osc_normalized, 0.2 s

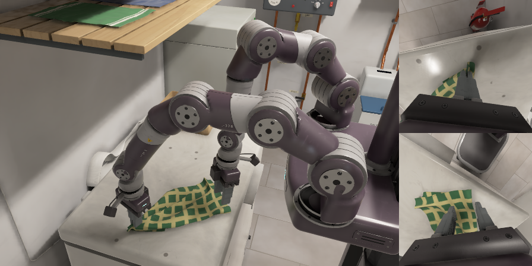R 330 2 72, 5 4 -100, -65 76 0, 45. L 546 177 52, 2 -7 -100, 93 -37 5, 2. Base. Camera 162 770 812, 26 -80 -54, -95 -32 2

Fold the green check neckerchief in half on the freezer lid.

[-0.005, 0.002, -0.019, 0.000, 0.000, 0.000, 0.03, 0.000, 0.000, 0.000, 0.000, 0.000, 0.000, 1.00, 0.000, 0.000, 0.000]
